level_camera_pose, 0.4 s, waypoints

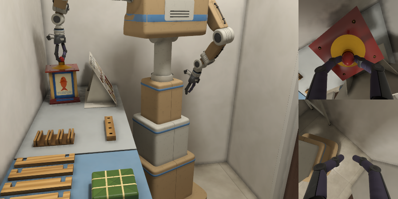R 282 550 1789, -23 91 34, 64 -12 76, 21, tips 0 -19 146, 0 19 147. L -529 307 1623, -2 100 1, 25 -1 97, 24, tips 0 20 145, 0 -20 146. Base. Camera 1341, 1 32 95, 100 -2 0
R571638697477591534564488576021t500500500i500500500 L368577656498600501525499597024t500500500i500500500 B500500500

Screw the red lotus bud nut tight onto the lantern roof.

L368577656498600501536500593009t500468482i500546471
